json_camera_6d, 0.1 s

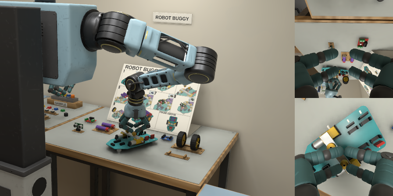R -55 135 1344, -7 88 48, 99 1 13, 0, tips 19 -8 109, 19 8 109, -19 11 110, -19 -11 110. L -380 -8 1547, 32 94 6, 45 -21 87, 16, tips 19 16 109, 19 -16 109, -19 -16 109, -19 16 109. Base. Camera 534, 4 -97 -25
{"right": {"position": [-0.055, 0.135, 1.344], "rotation": [-0.109, -0.482, 0.869, 0.991, 0.012, 0.131], "gripper": 0.000, "thumb": [0.019, -0.008, 0.109], "index": [0.019, 0.008, 0.109], "middle": [-0.019, 0.011, 0.110], "ring": [-0.019, -0.011, 0.110]}, "left": {"position": [-0.380, -0.008, 1.547], "rotation": [-0.833, 0.255, 0.491, 0.449, -0.208, 0.869], "gripper": 0.016, "thumb": [0.019, 0.016, 0.109], "index": [0.019, -0.016, 0.109], "middle": [-0.019, -0.016, 0.109], "ring": [-0.019, 0.016, 0.109]}, "base": [0.000, 0.000, 0.000]}

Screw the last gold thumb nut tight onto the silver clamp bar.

{"right": {"position": [-0.054, 0.136, 1.345], "rotation": [-0.067, -0.481, 0.874, 0.996, 0.023, 0.089], "gripper": 0.000, "thumb": [0.019, -0.007, 0.107], "index": [0.019, 0.006, 0.107], "middle": [-0.019, 0.007, 0.107], "ring": [-0.019, -0.008, 0.108]}, "left": {"position": [-0.380, -0.008, 1.548], "rotation": [-0.833, 0.255, 0.491, 0.449, -0.207, 0.869], "gripper": 0.017, "thumb": [0.019, 0.017, 0.109], "index": [0.019, -0.017, 0.109], "middle": [-0.019, -0.017, 0.109], "ring": [-0.019, 0.017, 0.108]}, "base": [0.000, 0.000, 0.000]}
